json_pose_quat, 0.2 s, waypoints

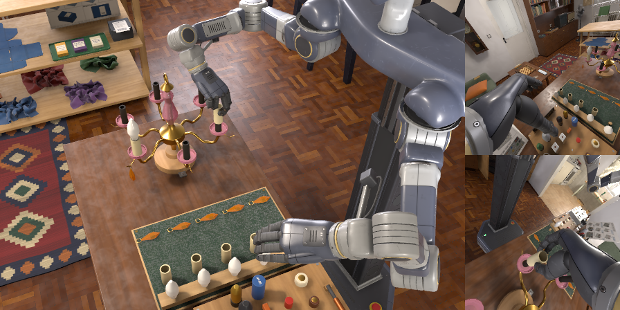R 345 -309 238, -2 -1 -100, -36 93 0, 21, tips 15 29 124, 24 65 125, 6 64 124, -10 43 56, -22 42 51. L 486 309 432, -7 -41 -91, -85 50 -16, 96, tips 15 12 123, 21 -106 124, 4 -106 125, -13 -107 122, -28 -104 102. Base. Camera 830 738 1217, -32 -62 -72, -89 45 0
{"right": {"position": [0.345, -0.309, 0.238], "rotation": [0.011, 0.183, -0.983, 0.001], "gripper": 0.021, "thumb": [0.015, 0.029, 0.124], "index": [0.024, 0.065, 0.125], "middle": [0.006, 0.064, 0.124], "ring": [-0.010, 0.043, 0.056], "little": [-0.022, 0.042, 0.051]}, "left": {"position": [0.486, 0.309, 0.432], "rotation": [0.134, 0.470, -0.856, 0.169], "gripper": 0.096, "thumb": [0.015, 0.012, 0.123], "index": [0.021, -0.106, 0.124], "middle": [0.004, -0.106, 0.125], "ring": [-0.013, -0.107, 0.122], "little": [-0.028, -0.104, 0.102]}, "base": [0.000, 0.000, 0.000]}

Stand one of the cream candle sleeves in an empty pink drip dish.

{"right": {"position": [0.344, -0.310, 0.212], "gripper": 0.006, "thumb": [0.015, 0.035, 0.123], "index": [0.023, 0.062, 0.125], "middle": [0.006, 0.062, 0.124], "ring": [-0.010, 0.041, 0.057], "little": [-0.021, 0.042, 0.051]}, "base": [0.000, -0.001, 0.000]}
